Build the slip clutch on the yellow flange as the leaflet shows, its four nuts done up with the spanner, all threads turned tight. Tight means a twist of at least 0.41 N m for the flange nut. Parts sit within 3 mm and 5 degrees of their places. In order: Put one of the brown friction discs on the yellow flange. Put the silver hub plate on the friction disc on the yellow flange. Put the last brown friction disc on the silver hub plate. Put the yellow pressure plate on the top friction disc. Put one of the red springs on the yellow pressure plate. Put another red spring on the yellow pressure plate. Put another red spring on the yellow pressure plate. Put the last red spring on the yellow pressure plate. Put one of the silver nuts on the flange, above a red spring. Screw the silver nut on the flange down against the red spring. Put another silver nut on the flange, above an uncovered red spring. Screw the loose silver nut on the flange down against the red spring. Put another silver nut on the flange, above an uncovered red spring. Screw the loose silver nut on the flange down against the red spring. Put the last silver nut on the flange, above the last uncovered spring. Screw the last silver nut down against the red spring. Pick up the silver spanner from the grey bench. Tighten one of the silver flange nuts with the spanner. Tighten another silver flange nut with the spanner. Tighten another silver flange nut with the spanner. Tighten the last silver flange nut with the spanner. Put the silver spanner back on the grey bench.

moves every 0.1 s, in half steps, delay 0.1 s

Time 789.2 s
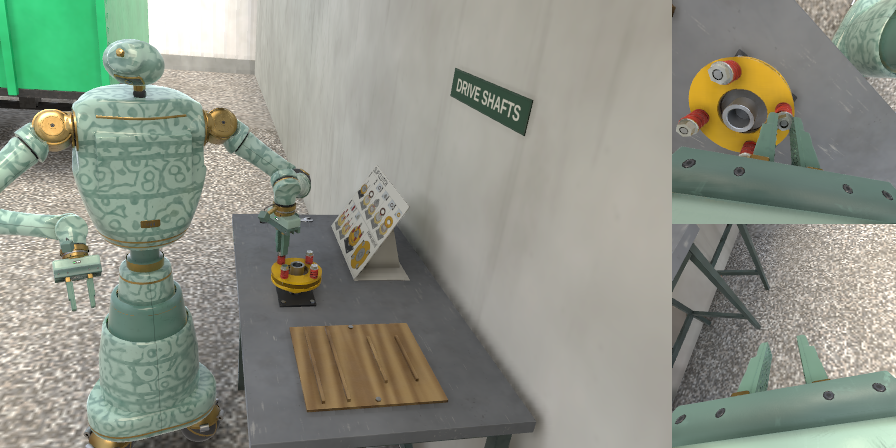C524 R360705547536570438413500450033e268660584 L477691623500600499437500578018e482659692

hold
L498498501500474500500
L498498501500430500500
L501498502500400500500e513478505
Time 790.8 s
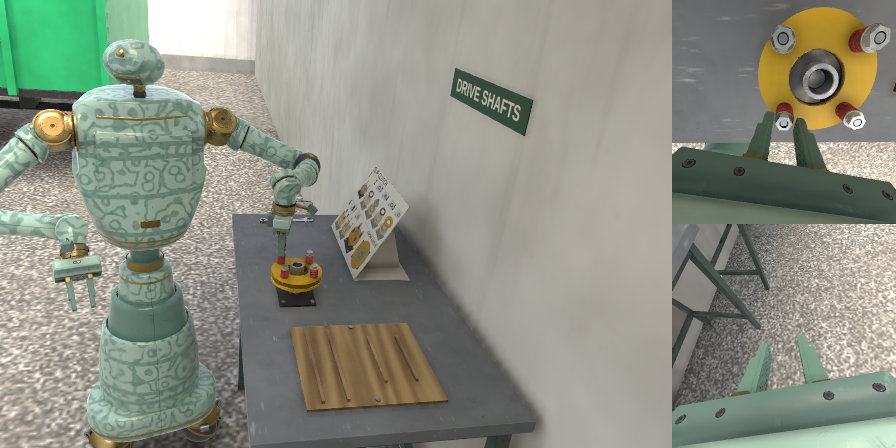C524 R360705547536570438413500450033e268660584 L477691623500600499507499400025e489645694

L500500500500390500500
L500500500500390500500
L500498500500390500500
L501498502500388500500
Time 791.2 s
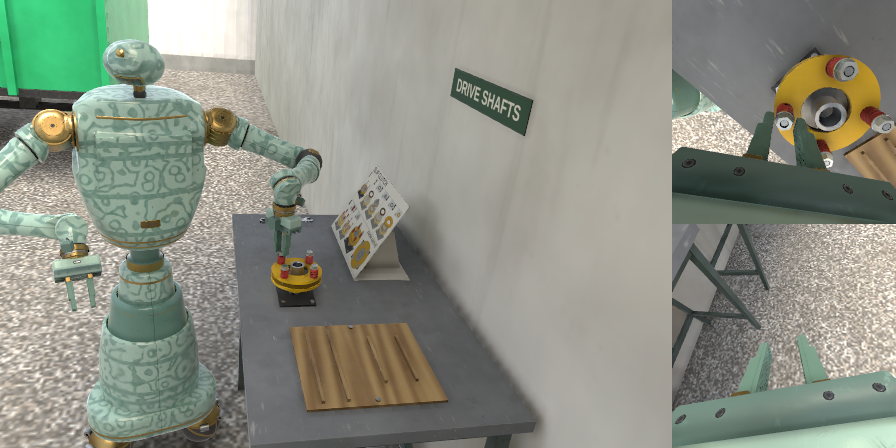C524 R360705547536570438413500450033e268660584 L477691623500600500579500439025e490641694

L499500503500388500500
L498500501500414500500
L500498500500458500500
L500498500500490500488
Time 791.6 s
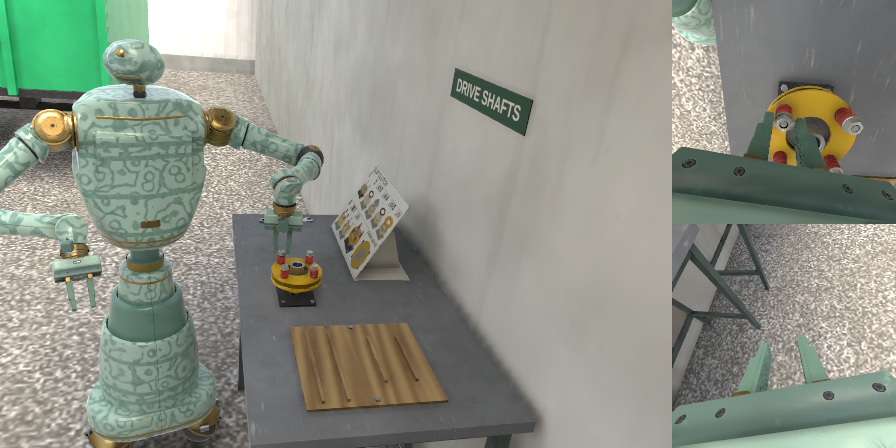C524 R360705547536570438413500450033e268660584 L477691623500600500599500511025e491639694

hold
hold
hold
L500500500500526500500e498510504
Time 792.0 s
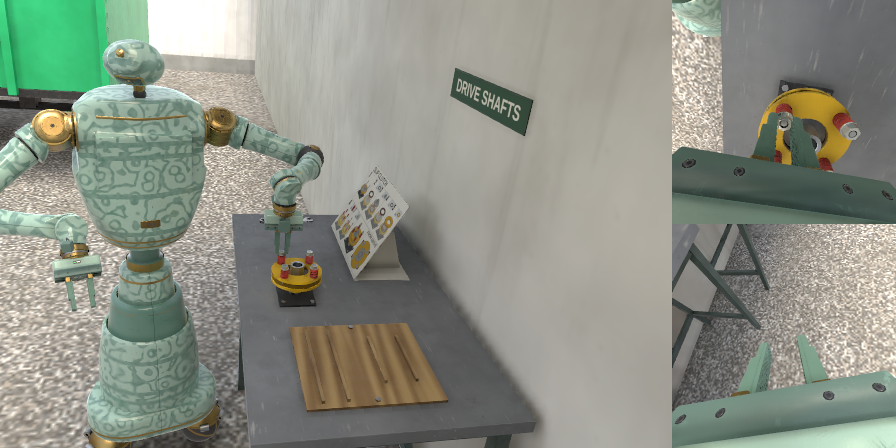C524 R360705547536570438413500450033e268660584 L477691623500600500599500516016e491638694

L500500500500570500500
L500500500500600500500
L500500500500610500500
L500500500500612500500
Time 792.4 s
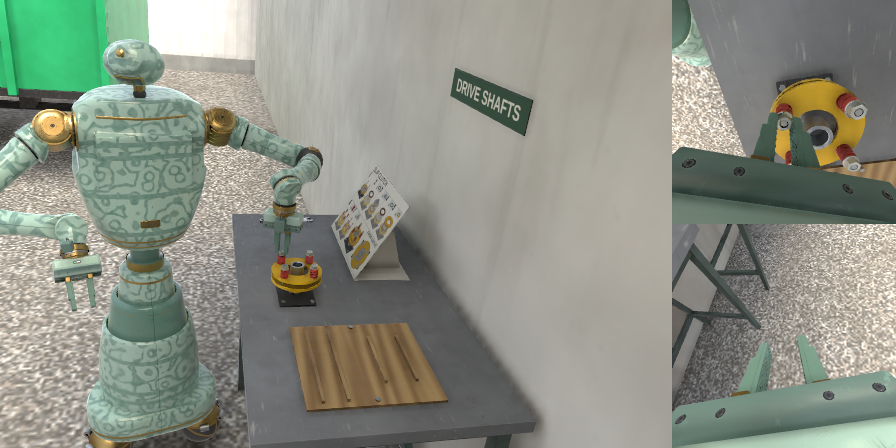C524 R360705547536570438413500450033e268660584 L477691623500600500596500472016e490640694

L500500500500612500500
L498500501500612500500e494518502
L498500501500612500500
L498500501500612500500
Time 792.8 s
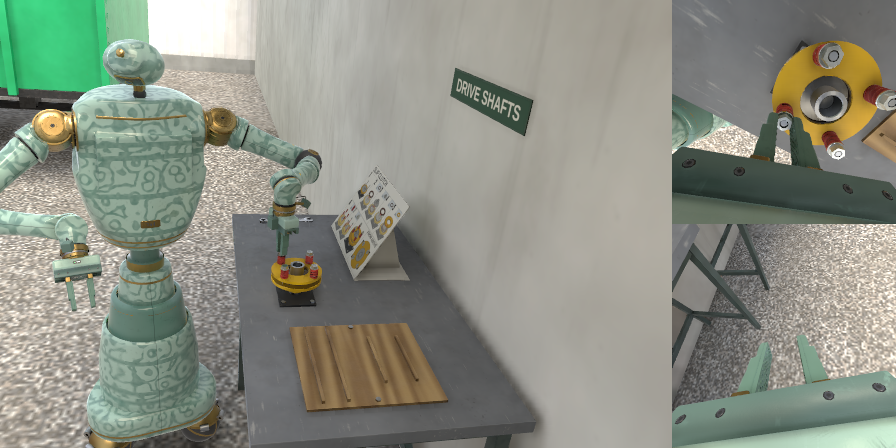C524 R360705547536570438413500450033e268660584 L477691623500600499543499410016e490643694

L498500501501610502500
L498500501501610502500
L498500501500612500500e492522498
L498500501500612500500
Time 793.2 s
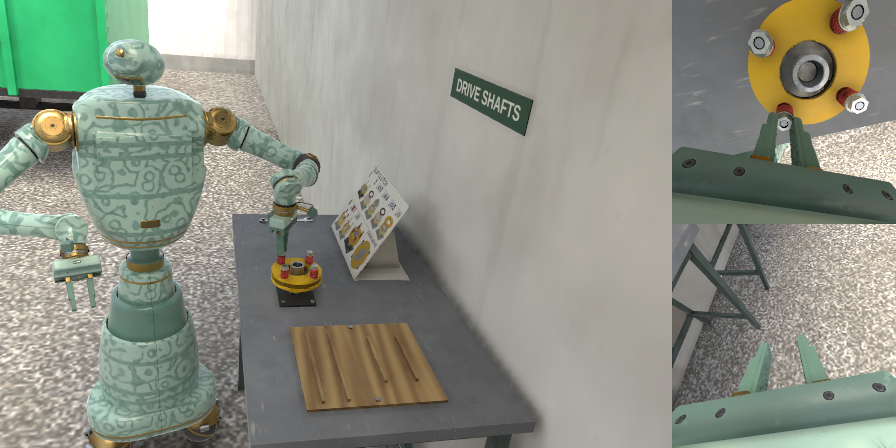C524 R360705547536570438413500450033e268660584 L477691623500600500462500407016e489646694

L498500501500612500500
L498500501500612500500
L498500501501612502500e488526496
L498500501501612502500
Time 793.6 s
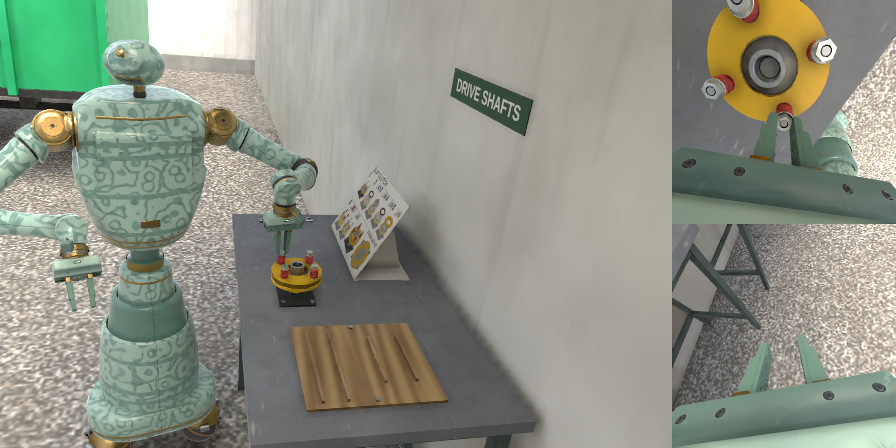C524 R360705547536570438413500450033e268660584 L477691623500600499406500467016e487650694

L498500501500612500500
L500500500498610501500
L500500500498610501500e482530495
L500500500500586500500
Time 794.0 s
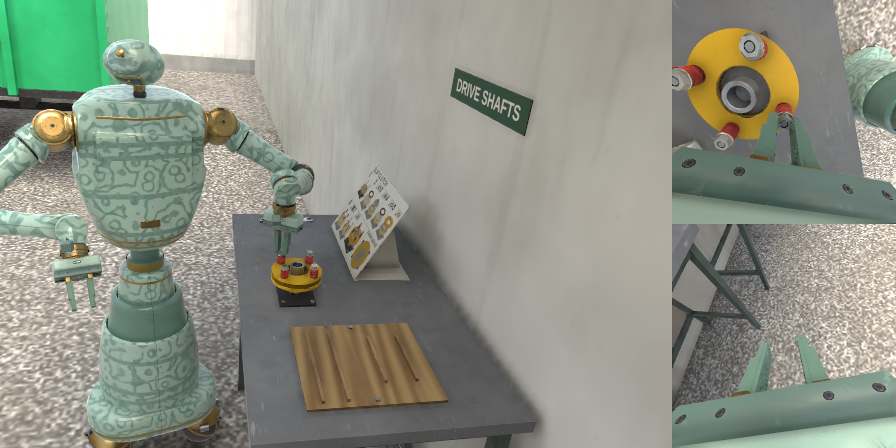C524 R360705547536570438413500450033e268660584 L477692623500600499412500547016e484656693

L500500500500542500500
L500500500500512500500
hold
hold
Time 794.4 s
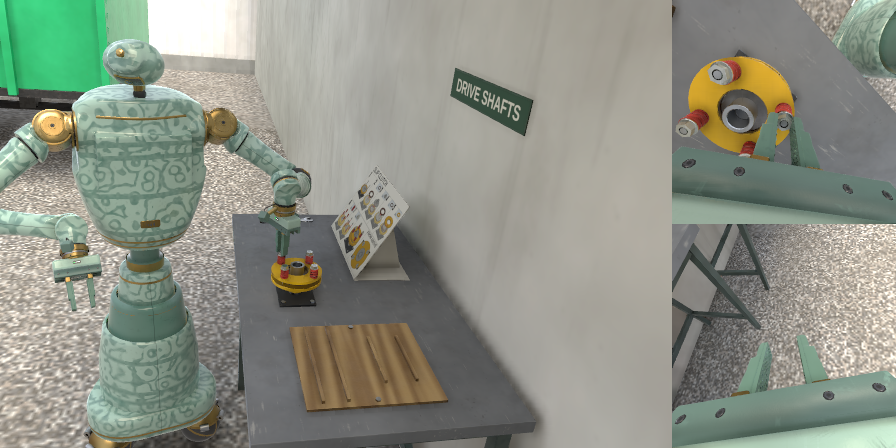C524 R360705547536570438413500450033e268660584 L477692623500600499437500578016e482659692

L500500500500498500510
hold
hold
hold
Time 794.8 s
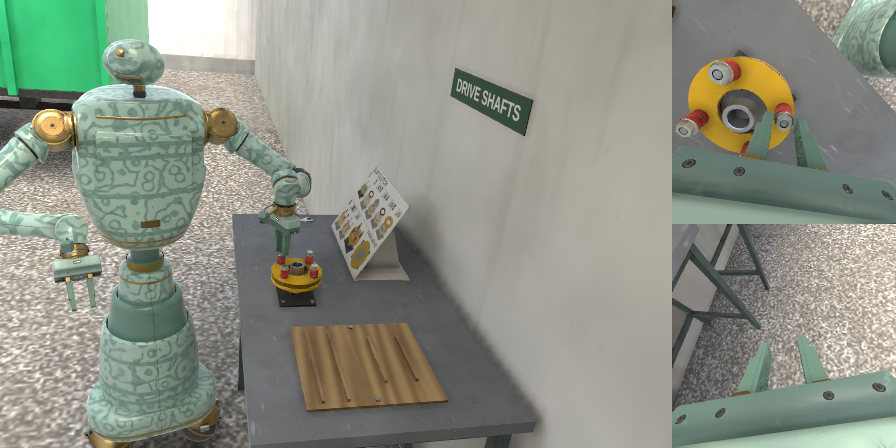C524 R360705547536570438413500450033e268660584 L477692623500600499437500578026e482659692

L498498501500476500500
L498498501500432500500
L501498502500400500500e513478505
L501500502500390500500
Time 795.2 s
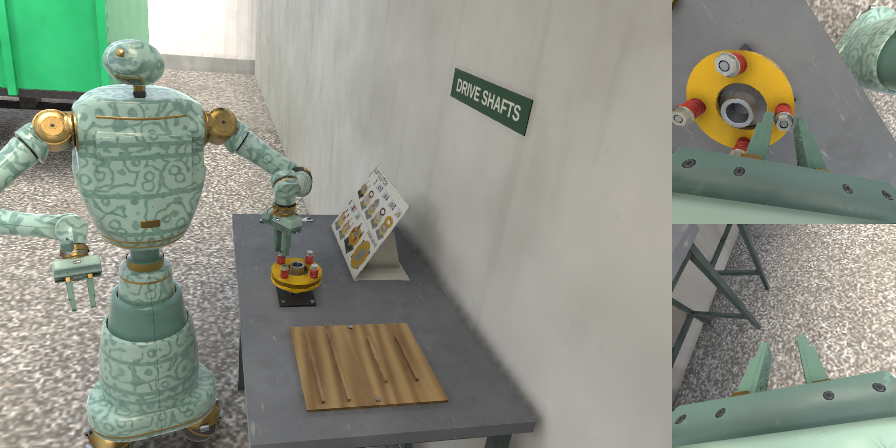C524 R360705547536570438413500450033e268660584 L477692623500600499421500561026e484657693

L498500501500388500500
L500498500499388498500
L500498500500388500500e508482504
L500498500500388500500
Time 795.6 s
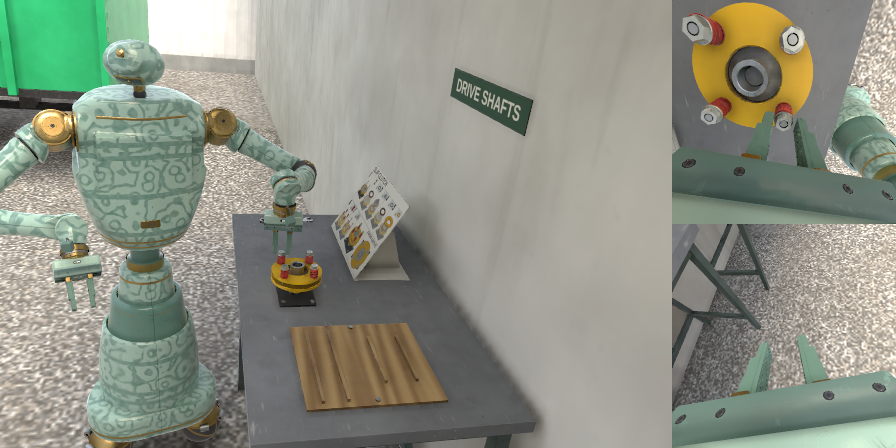C524 R360705547536570438413500450033e268660584 L477692623500600499402500482026e486651694

L500498500500388500500
L498500501500390500500
L498500501500388500500
L501498502500388500500e506488501
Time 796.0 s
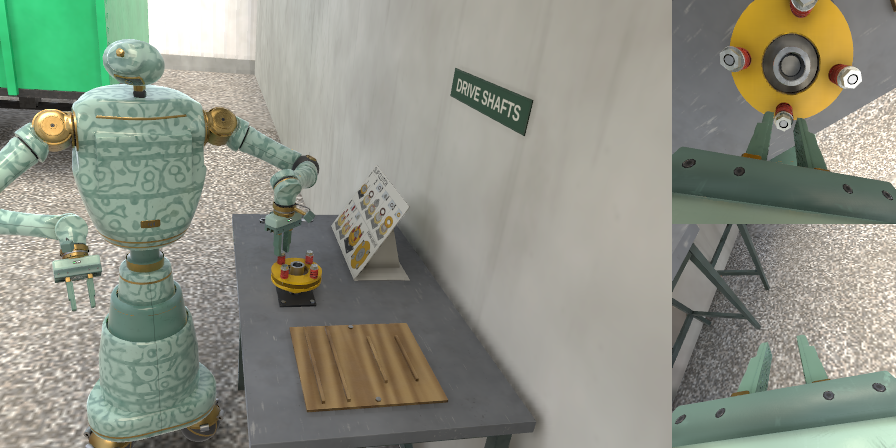C524 R360705547536570438413500450033e268660584 L477692623499600500447499415026e488647694

L500498500500390500500
L498500501500390500500
L498500501500388500500
L500498500500388500500
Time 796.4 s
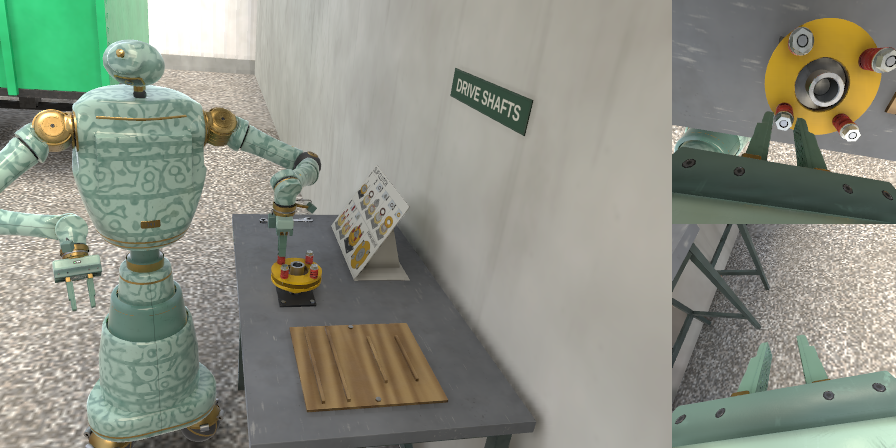C524 R360705547536570438413500450033e268660584 L477692623499600499528500404026e489644694

L500498500500390500500
L501500502500390500500
L501500502500388500500
L498498501500388500500
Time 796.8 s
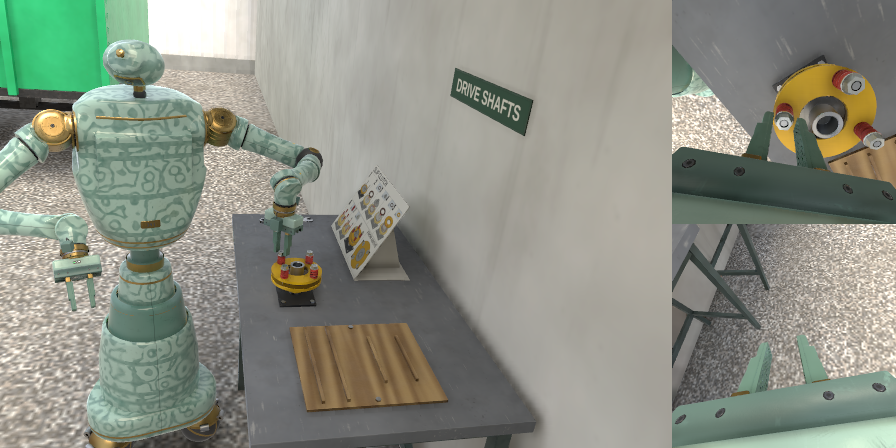C524 R360705547536570438413500450033e268660584 L477692623499600499590500456026e491641695

L498498501500414500500
L500500500500458500500
L500500500500490500487
hold
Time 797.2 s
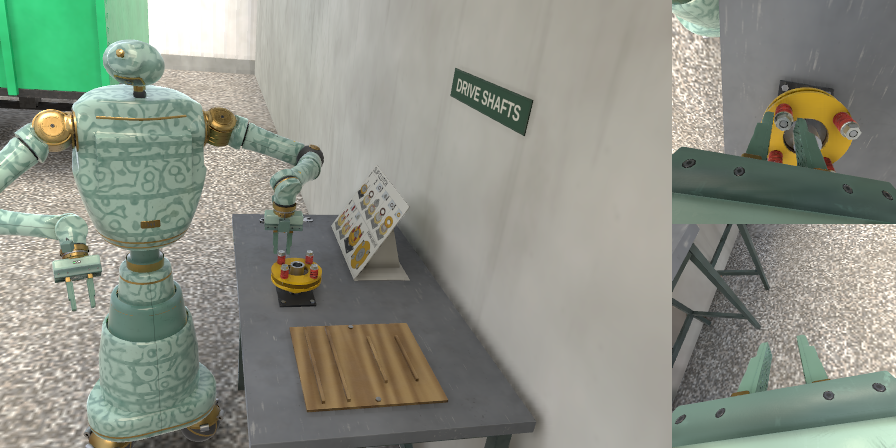C524 R360705547536570438413500450033e268660584 L477692623500600499599500515026e491639695

hold
hold
L500498500500526500500
L500498500500570500500e496514501
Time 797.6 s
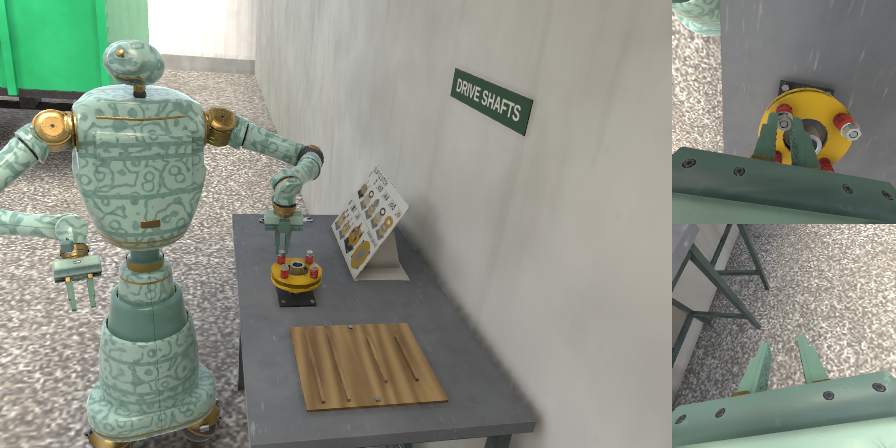C524 R360705547536570438413500450033e268660584 L477692623500600499599501513016e491639694

L500498500500600500500
L498498501500610500500
L498498501500610500500
L500498500500612500500
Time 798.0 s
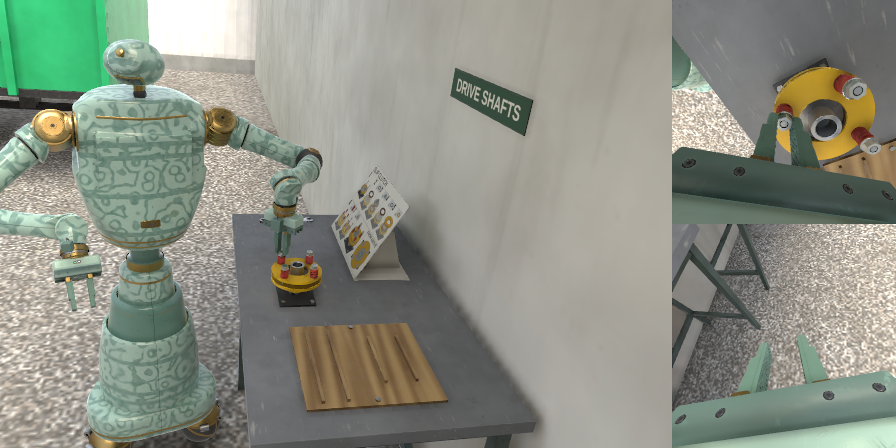C524 R360705547536570438413500450033e268660584 L477692623499600499583500444016e490641694

L500498500500612500500
L500498500500612500500
L500498500500610500500e493520500
L498498501500610500500
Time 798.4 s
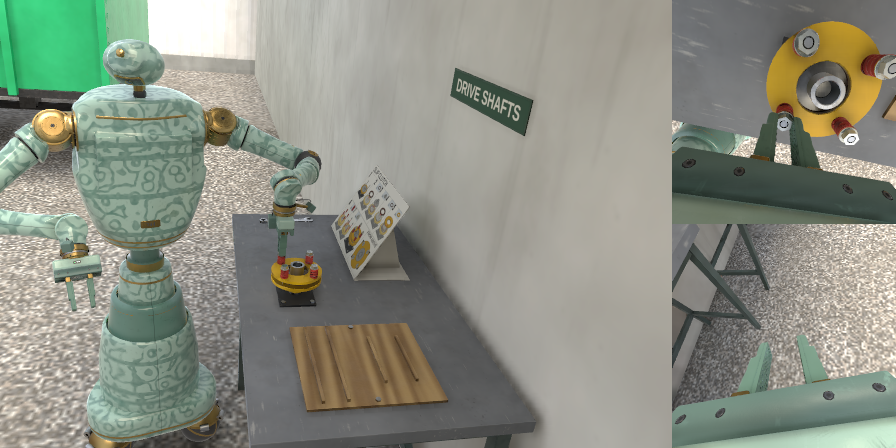C524 R360705547536570438413500450033e268660584 L477692623499600499513500401016e489643694

L498498501500612500500
L500498500500612500500
L500498500500612500500
L500498500500612500500e492522498
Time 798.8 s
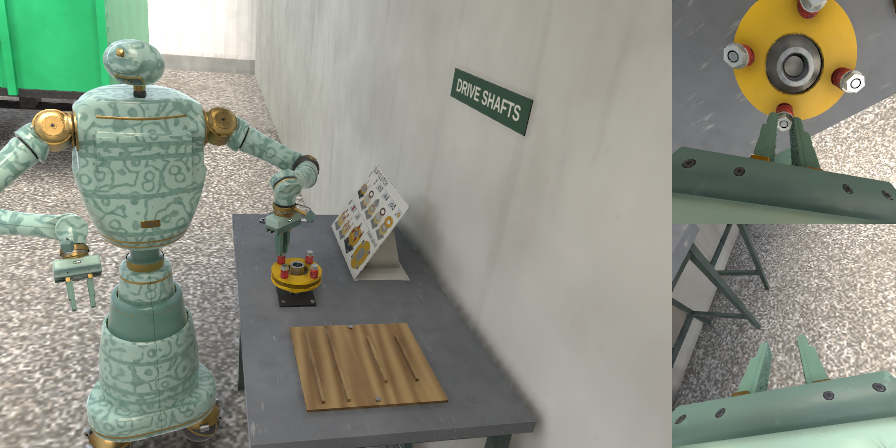C524 R360705547536570438413500450033e268660584 L477692623500600500435499424016e488647694

L498498501500612500500
L498498501500610500500
L498498501498612501500e489522498
L500498500500612500500
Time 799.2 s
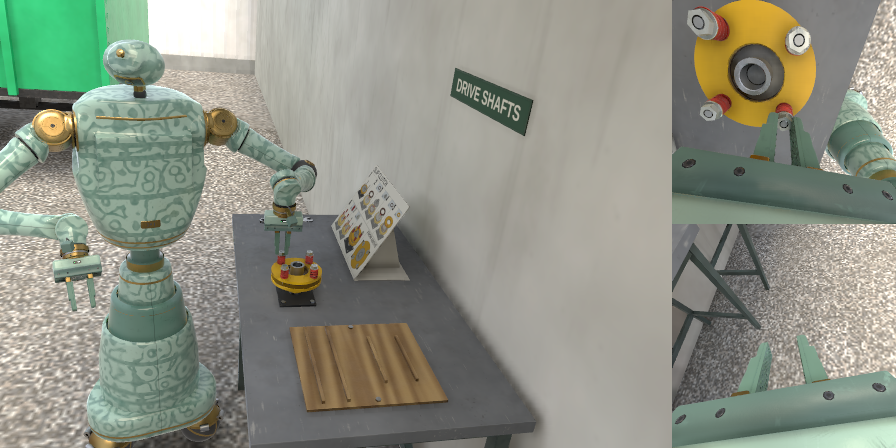C524 R360705547536570438413500450033e268660584 L477692623500600500400500497016e486652694

L500498500500610500500e487526495
L500498500500610500500
L500498500500588500500
L500498500500542500500
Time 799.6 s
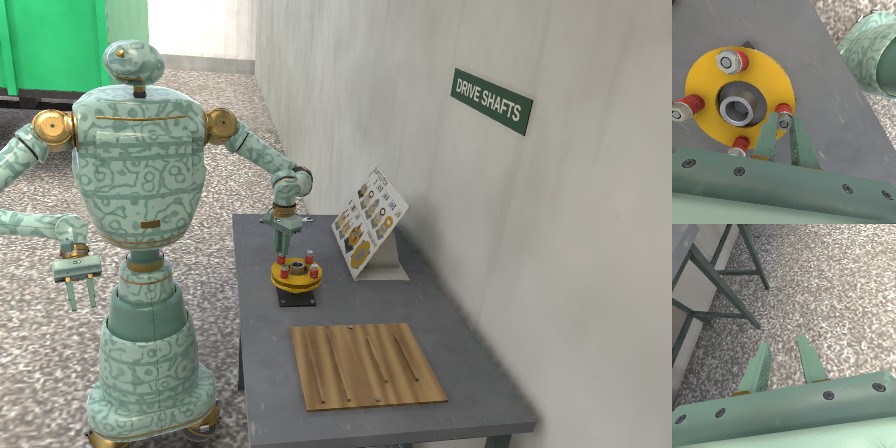C524 R360705547536570438413500450033e268660584 L477692623500600499429500571016e483657693

hold
hold
L498498501500500500509
hold
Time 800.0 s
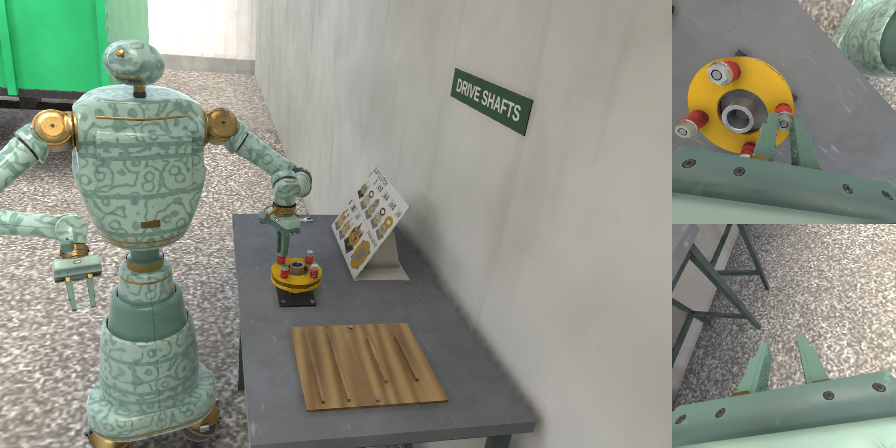C524 R360705547536570438413500450033e268660584 L477692623500600499437501578021e483658692

L500496500500498500500
L501476502500494500500
L501456509500488500500
L504454527500476500500
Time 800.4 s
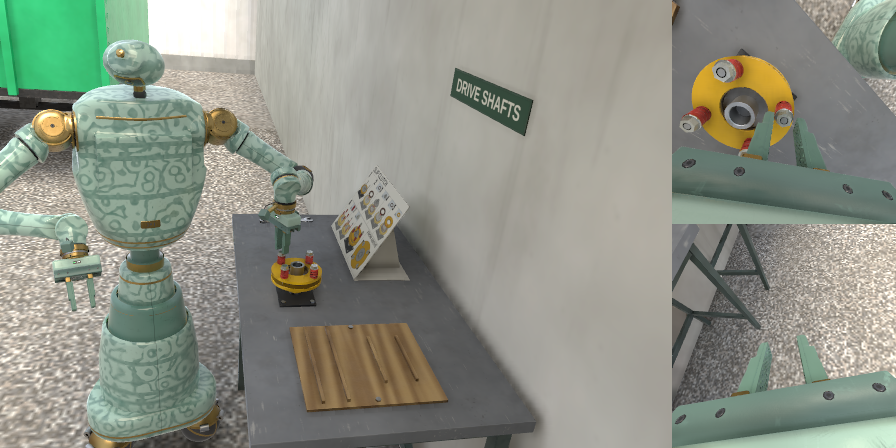C524 R360705547536570438413500450033e268660584 L477688623500600499435501576025e484656692

L507468549501462502512
L514482577499450503500e511454587
L519494598498446501500e503440614
L514500580500460500500e501432594
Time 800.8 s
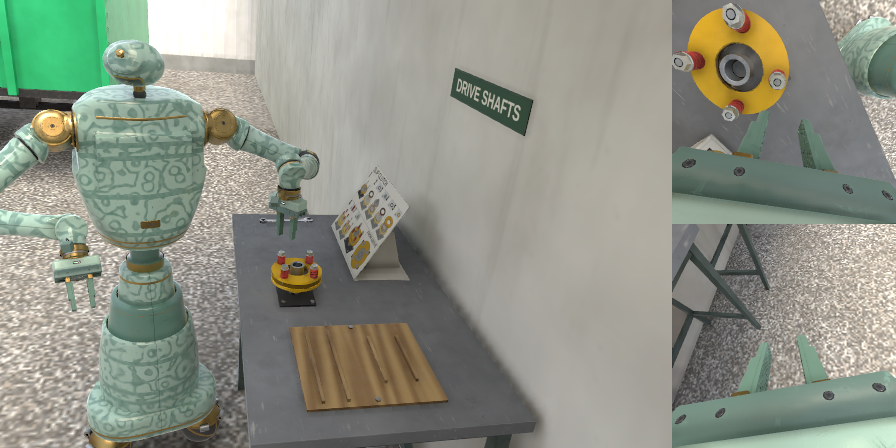C524 R360705547536570438413500450033e268660584 L479683636499600499415500553037e488646704

L508500550500476500500e501434558
L507502534500484500500e498444540
L507502534501486502500e496448537
L505502533501486502500e492474535
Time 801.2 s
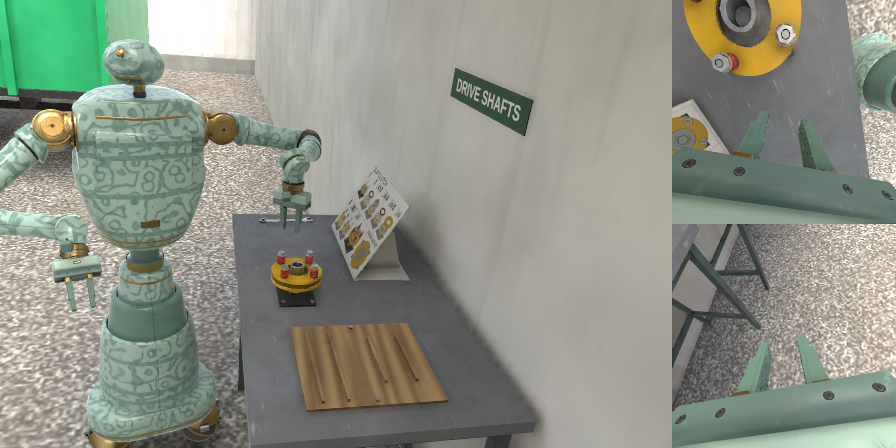C524 R360705547536570438413500450033e268660584 L481683647500600498407500536037e488632719

L504502534500486500500e483518531
L506504537500484500500e473550535
L510506564500472500500e449580557
L516510598500456500500
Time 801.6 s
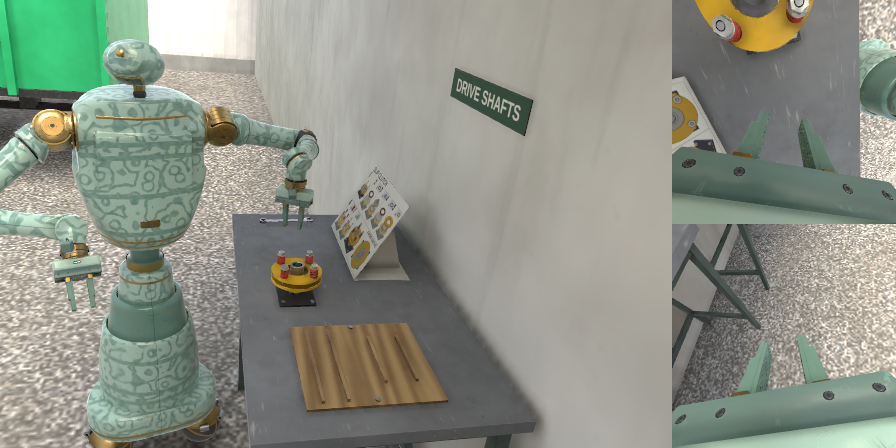C524 R360705547536570438413500450033e268660584 L482684655499600498403500524037e484634727

L518514621500446500500
L516514625502442499500
L515516623502440499500
L512516623502438499500
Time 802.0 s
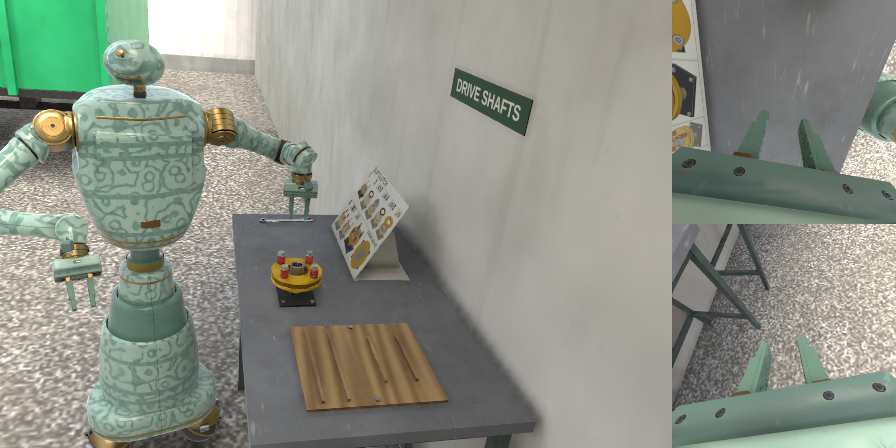C524 R360705547536570438413500450033e268660584 L486686680500600497401499484037e463650745

L509518625503432501500
L503518624503430501500e396516540
L499520622503426501500e398518529
L494524621503422501500
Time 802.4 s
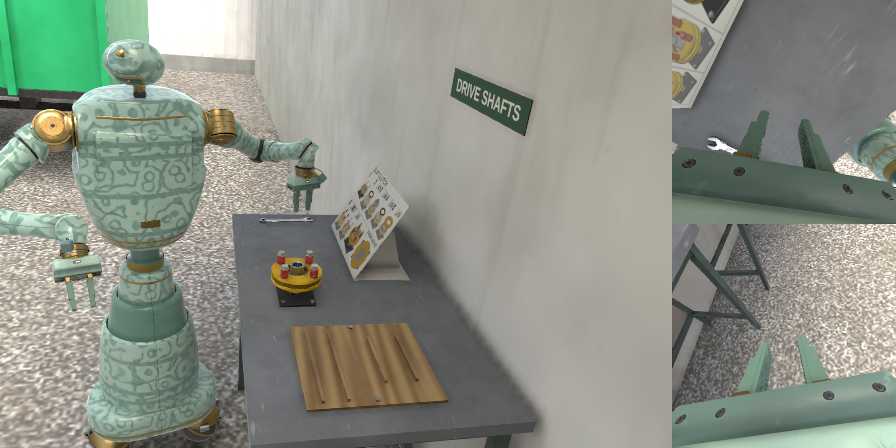C524 R360705547536570438413500450033e268660584 L487690707501600497422499438037e440655757

L488526620503418501500
L482526619501416502500e417510506
L477530618501412502500e423514497
L472534611501412502500e431512494
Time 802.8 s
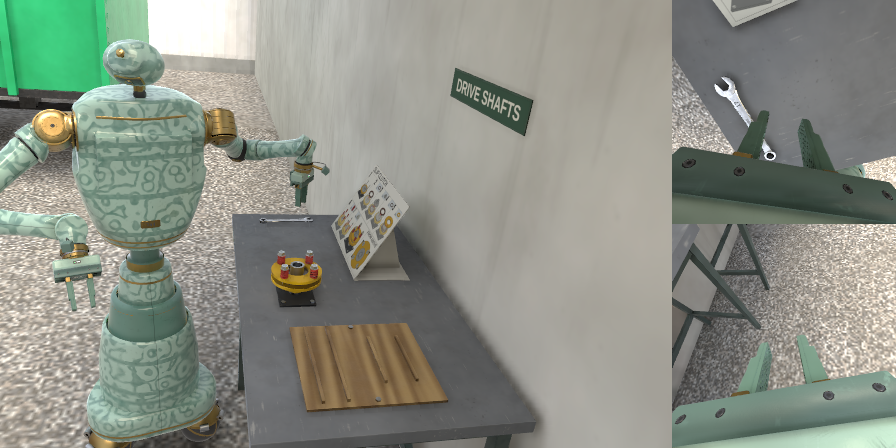C524 R360705547536570438413500450033e268660584 L484695733501600499473499404037e420657760

L472534590501418502500e446512491
L474532564500426500500
L485524535500452500500
L494510512500480500500
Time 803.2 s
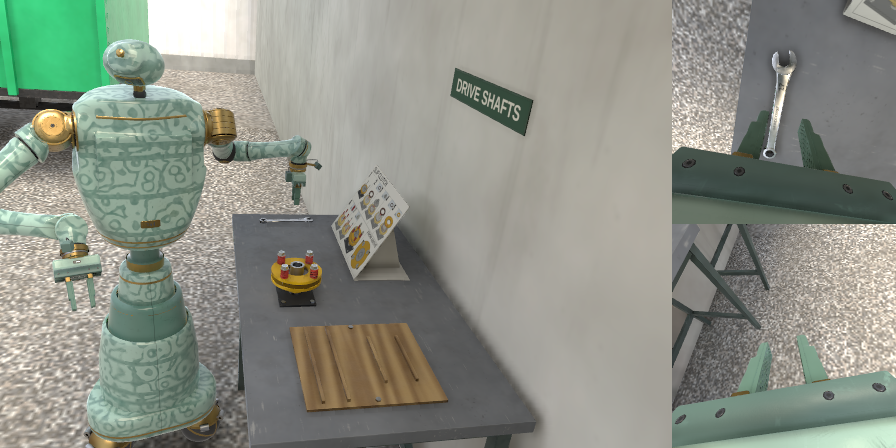C524 R360705547536570438413500450033e268660584 L478702751501600499530499405037e408659758

hold
hold
L500526500501506502500
L501550502501510502500
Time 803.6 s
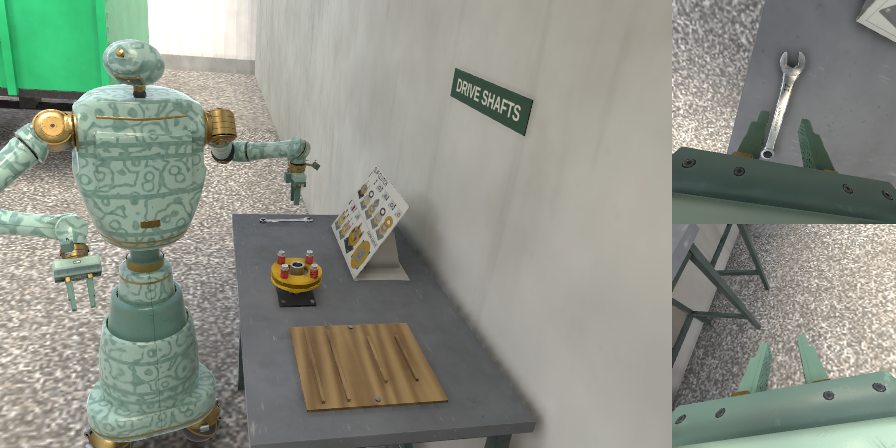C524 R360705547536570438413500450033e268660584 L478703752501600499534499406037e406659758

L501560502e498552462
L501558502
L500552500
L500540500
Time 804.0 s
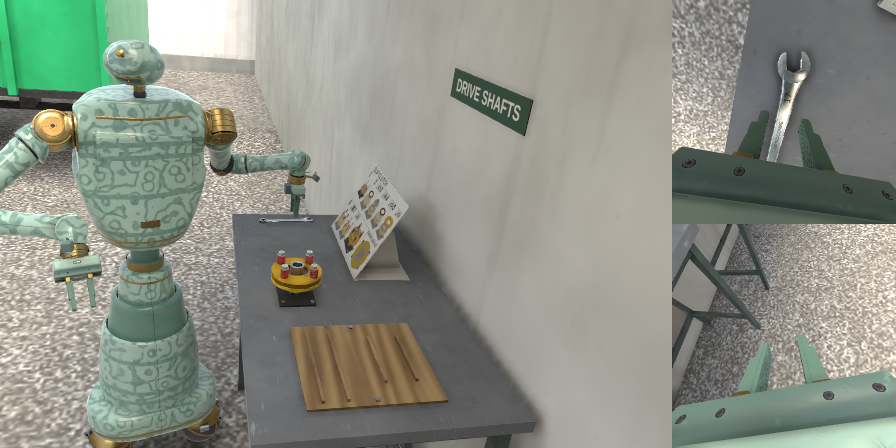C524 R360705547536570438413500450033e268660584 L478716752500600499530499405037e407668751

L500530500
L500522500
L497512499
L499504498500500500463
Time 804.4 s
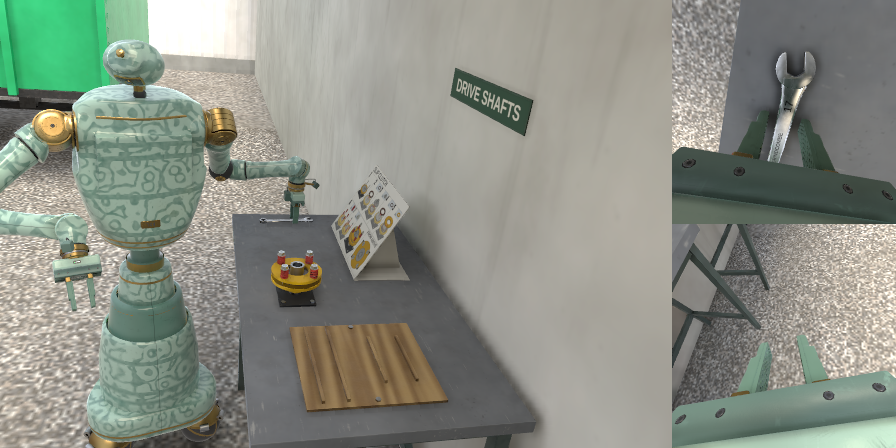C524 R360705547536570438413500450033e268660584 L478722752500600499530499405037e406673747

L500500500
Le501506494
hold
hold
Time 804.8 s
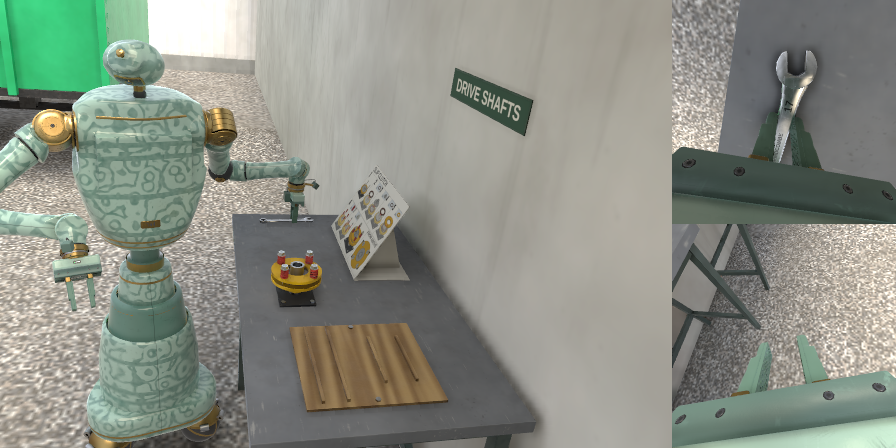C524 R360705547536570438413500450033e268660584 L478722752500600499530499405018e406673747

hold
L500476500
L501454497500502500500
L504450488499506498500
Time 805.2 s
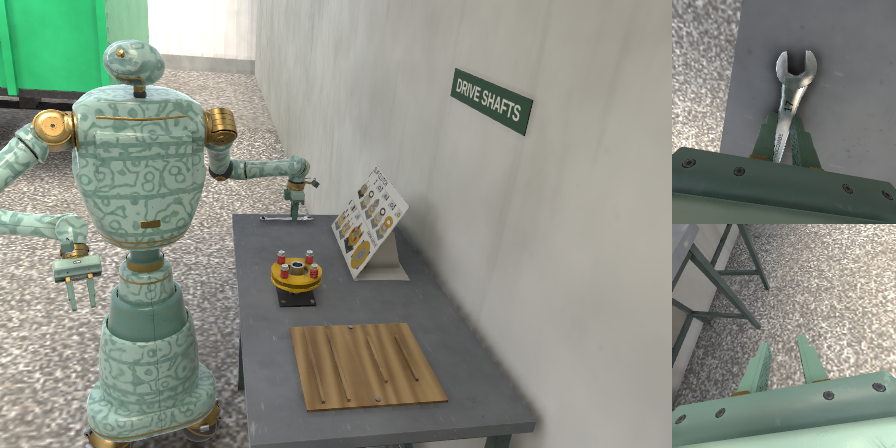C524 R360705547536570438413500450033e268660584 L478719752500600499530499405018e406673747

L505456472499512498500
L511464442498518497500e511490509
L515472412495524493500e517502500
L516478389494528492500e523510494
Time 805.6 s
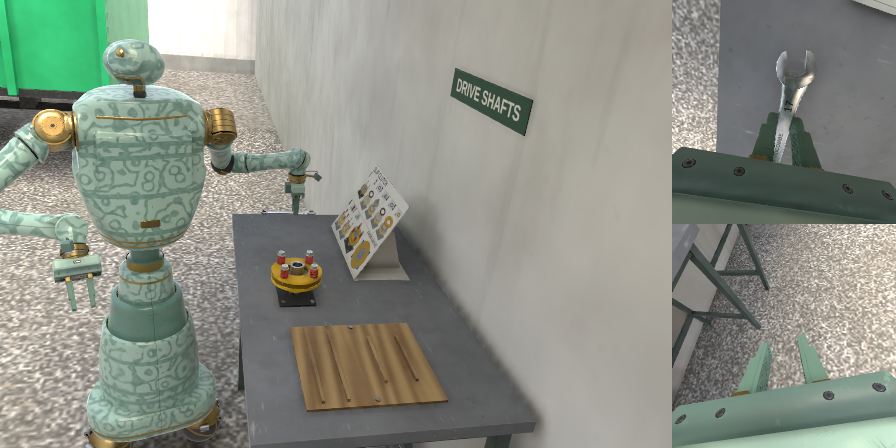C524 R360705547536570438413500450033e268660584 L480710742503600498519498402018e407668752

L515480381495532489500
L513480377494534487500
L513478377491536487500e539520483
L510476374489538488500e548522479
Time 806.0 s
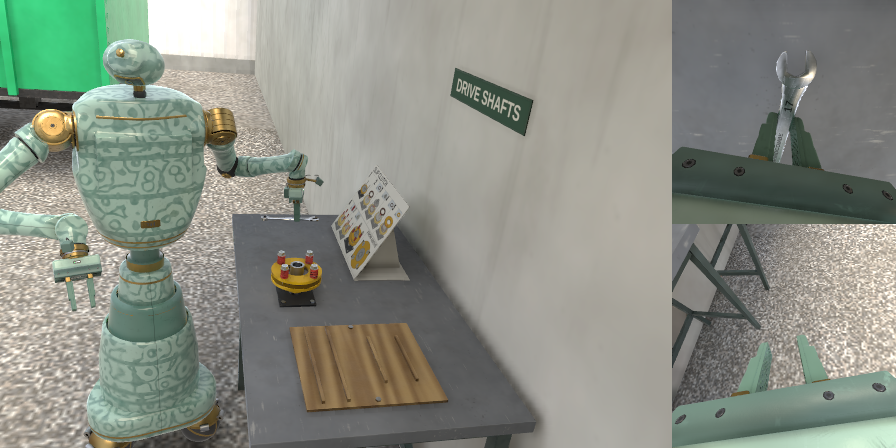C524 R360705547536570438413500450033e268660584 L483706717510599493495494400018e413670750

L507474376490536490500e560514481
L504470376491536494500e576504484
L503468377491536497500e596494480
L501466378492536503500e613482478
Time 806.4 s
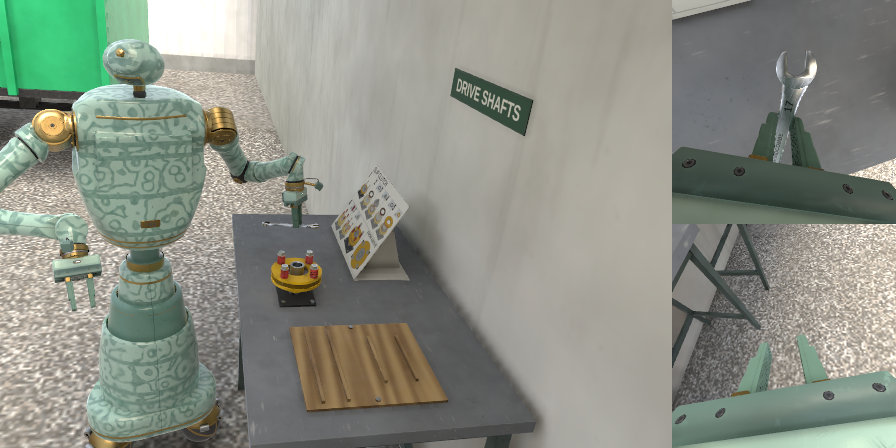C524 R360705547536570438413500450033e268660584 L485700690514598484468489406018e427673746

L498464377494534509500e630470466
L499464379496534512500e638458454
L499466379497534514500e636450436
L500468381499532516500e625446421
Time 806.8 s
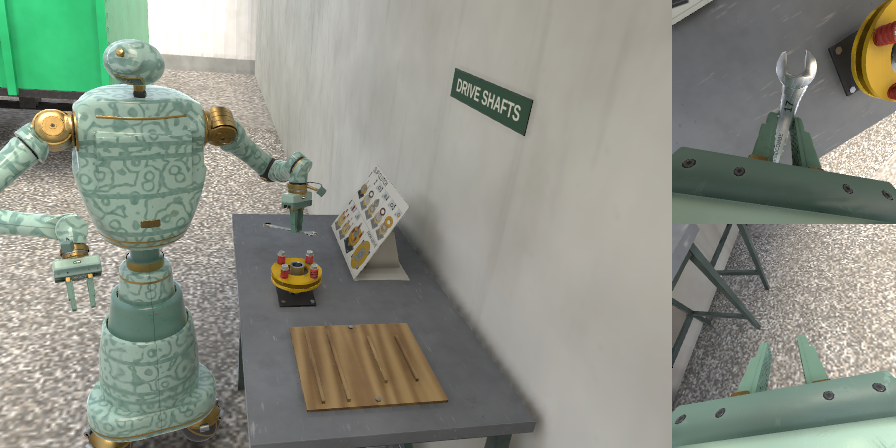C524 R360705547536570438413500450033e268660584 L485693664502598479445484418018e454667740

L502472390499532516500e602450412
L504482410499532513500e571466420
L505490436496528508500
L504494463495518503500
